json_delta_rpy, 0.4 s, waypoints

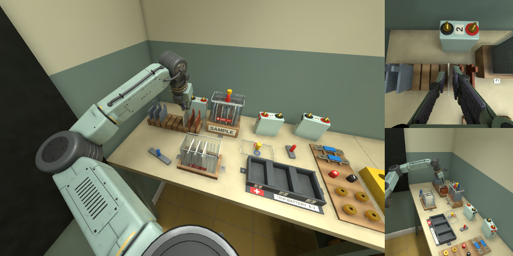R 800 9 121, 39 -14 -91, -34 -94 0, 16. Base. Head -2 42. Camera 240 -3 496, 74 -3 -67, -3 -100 0

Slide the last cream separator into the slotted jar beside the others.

{"arm": {"position": {"x": 0.2, "y": 0.5, "z": -21.1}}, "base": {"forward": -0.1, "left": 0.1, "turn_left": 0.0}}
